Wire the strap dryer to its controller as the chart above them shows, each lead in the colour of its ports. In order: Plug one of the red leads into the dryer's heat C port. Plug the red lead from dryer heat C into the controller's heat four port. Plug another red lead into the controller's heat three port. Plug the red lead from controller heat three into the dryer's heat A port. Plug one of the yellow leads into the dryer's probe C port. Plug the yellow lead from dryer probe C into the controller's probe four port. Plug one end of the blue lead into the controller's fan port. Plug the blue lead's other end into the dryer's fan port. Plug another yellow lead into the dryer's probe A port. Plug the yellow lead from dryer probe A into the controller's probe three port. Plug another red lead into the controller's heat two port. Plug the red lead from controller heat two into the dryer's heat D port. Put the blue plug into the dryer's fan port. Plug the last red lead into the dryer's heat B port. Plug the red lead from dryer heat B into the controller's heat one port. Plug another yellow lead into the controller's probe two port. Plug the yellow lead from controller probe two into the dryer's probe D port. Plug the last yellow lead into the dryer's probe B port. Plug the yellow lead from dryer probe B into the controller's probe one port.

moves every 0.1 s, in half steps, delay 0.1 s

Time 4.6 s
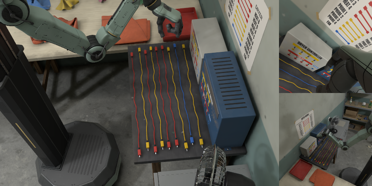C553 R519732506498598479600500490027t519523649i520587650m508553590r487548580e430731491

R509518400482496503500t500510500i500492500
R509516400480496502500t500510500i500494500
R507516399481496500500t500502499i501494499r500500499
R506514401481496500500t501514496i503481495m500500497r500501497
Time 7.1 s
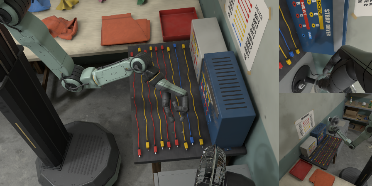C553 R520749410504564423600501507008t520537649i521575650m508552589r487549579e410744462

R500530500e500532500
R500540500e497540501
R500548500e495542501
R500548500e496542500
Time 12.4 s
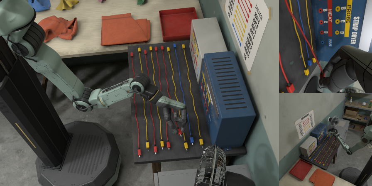C553 R524773413522564427595501530000t520543649i522571651m508554576r486551567e415781459

R521474531500464500500t502517495i502483494
R520490536500464500500t502518494i502482493
R521504538501462498500
R520514540503462499500
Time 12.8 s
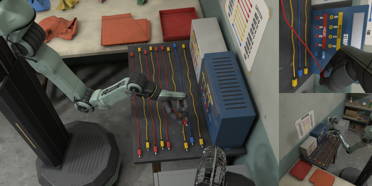C553 R528768420540564434585501553000t519543649i521570651m508554575r486551567e416780457

R518522539502462501500t503518494
R519528542500462500500
R518534544501462498500
R516536543503464499500
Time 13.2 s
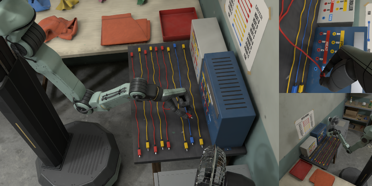C553 R533773430557564449566501575000t519543649i521570650m508554576r486551567e415780456

R514534539502464501500
R515534537500462500500
R515532537503462499500
R513530533503462499500
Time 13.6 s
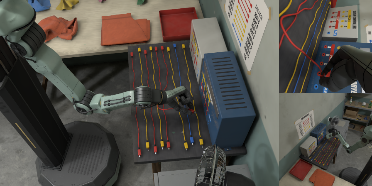C553 R538781441571564469539501592000t519543649i521570650m508554576r486551567e417780454

R513526529500462500500
R515522525500462500500
R518518520502462501500
R517514515502466501500
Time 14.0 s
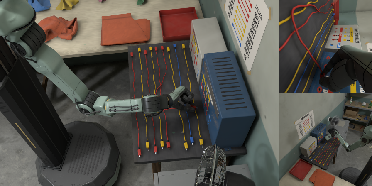C553 R541787449577564491511500599000t519543649i521570650m508554576r486551567e423776450

R515508509502472501500
R516504505499482502500
R519502504499492502500
R516502505t503513496i502487496
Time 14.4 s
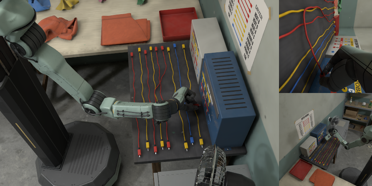C553 R545788451577564505494500600000t519543649i521570650m508554576r486551567e429772447

Rt502508498i501492498
hold
hold
R507500500t502513496i502487496
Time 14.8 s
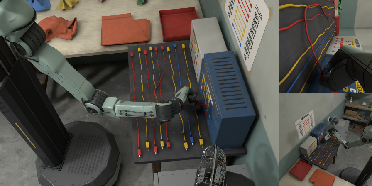C553 R547789452576564506493500600001t520543649i521571651m508554575r486551567e431771447

R513502501501502503500t502514495i502486495
R513502501t503515495i503485495
R509502501500502500500i502485495
R504500500
